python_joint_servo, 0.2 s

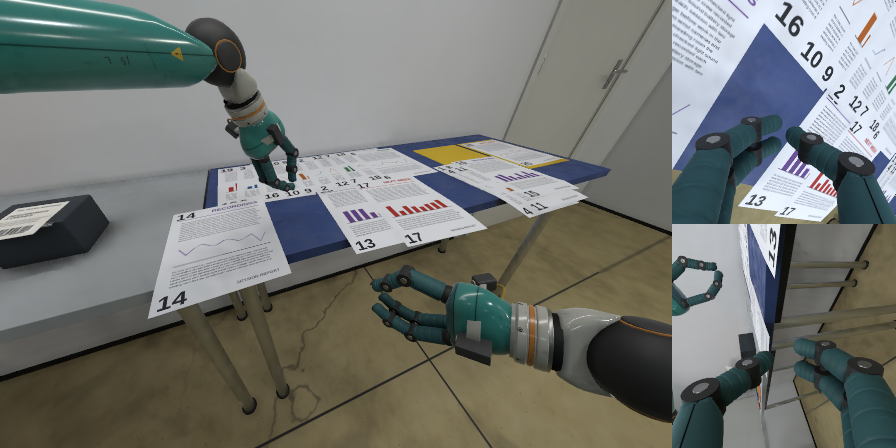R joints 23 52 -55 107 -24 0 -117, 404 -70 768, 53 79 -32, -17 -27 -95, 18, tips 0 -18 145, 12 17 147, -12 17 147. L joints 73 36 -56 68 -116 64 12, 647 103 844, 36 -23 -91, 77 -47 42, 3, tips 0 10 145, 12 -10 147, -12 -10 147. Torso joints 473. Base. Head 0 35. Camera 196 0 1042, 82 0 -57, 0 -100 0
right.servo_j([0.405, 0.902, -0.965, 1.870, -0.411, -0.002, -2.047])
right.gripper.move(0.018)
right.move_thumb(0.000, -0.018, 0.145)
right.move_index(0.012, 0.017, 0.147)
right.move_middle(-0.012, 0.017, 0.147)
left.servo_j([1.266, 0.621, -0.979, 1.180, -2.018, 1.119, 0.205])
left.gripper.move(0.003)
left.move_thumb(0.000, 0.010, 0.145)
left.move_index(0.012, -0.010, 0.147)
left.move_middle(-0.012, -0.010, 0.147)
torso.move(0.473)
base.move(0.000, 0.000, 0.000)
head.move(0.000, 0.611)

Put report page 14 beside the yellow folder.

right.servo_j([0.443, 0.781, -1.019, 1.821, -0.454, -0.038, -2.065])
left.move_middle(-0.012, -0.009, 0.147)
